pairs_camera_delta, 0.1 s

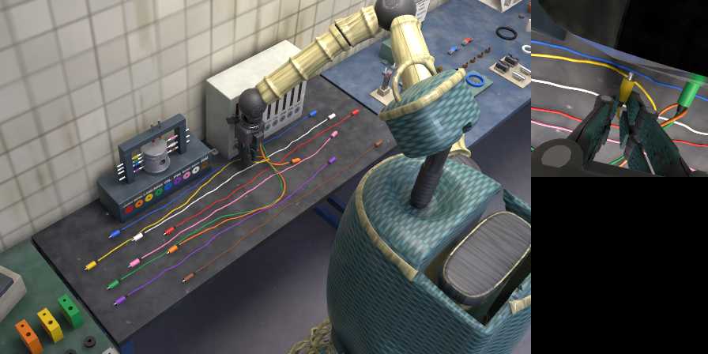R -59 -72 1993, -9 65 76, 72 -48 50, 12. Base. Camera 2312, 7 -67 -74

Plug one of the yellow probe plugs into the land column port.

position x=-4 y=-4 z=+2 rotation rx=+0.1 ry=-0.2 rz=+0.2 grip=-12 | base forward=+0 left=+0 turn_left=+0.0
